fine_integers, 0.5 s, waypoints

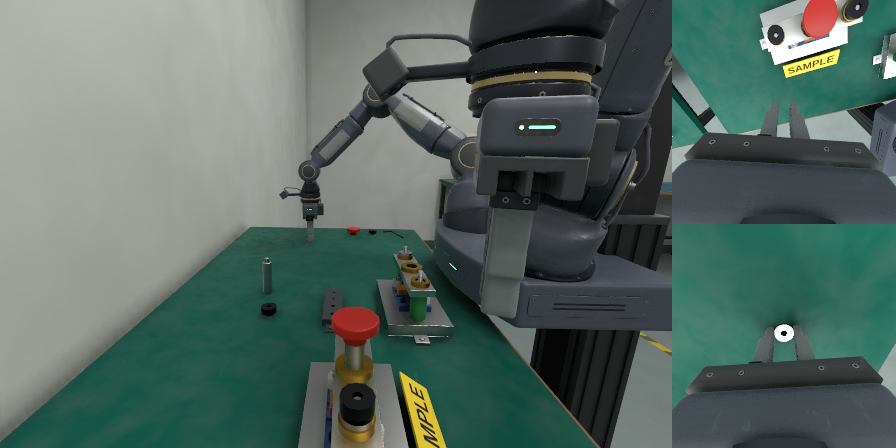R 521 -358 14, 0 0 -100, 9 -100 0, 26. L 302 485 217, 0 0 -100, -35 -94 0, 15. Base. Camera 413 696 314, 2 -97 -23, -100 -2 1
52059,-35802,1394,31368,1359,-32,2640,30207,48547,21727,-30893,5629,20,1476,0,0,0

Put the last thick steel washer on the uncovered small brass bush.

49842,-30996,5303,31367,1359,-29,30,30222,48521,21732,-30887,5628,21,1476,2,17,1
